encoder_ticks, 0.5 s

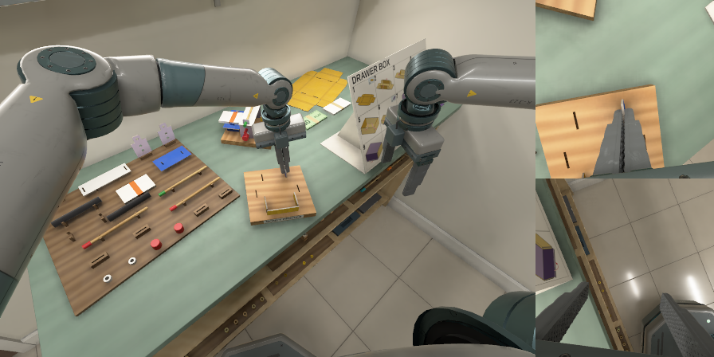R joints 110 72 -112 129 -93 94 -29, 444 -435 125, -2 -21 -98, -100 9 0, 100. L joints 95 -6 -108 74 -77 65 72, 596 -190 53, -1 -16 -99, -8 -98 16, 2. Torso joints 655. Base. Camera 130 -22 576, 63 -16 -76, -24 -97 0
3304,2863,769,3512,989,3119,1715,100,3134,1979,817,2886,1177,2784,2863,2,655,0,0,2048

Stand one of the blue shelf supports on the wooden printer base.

3304,2863,769,3512,990,3120,1715,100,3138,1919,793,2817,1189,2854,2856,0,654,0,0,2048
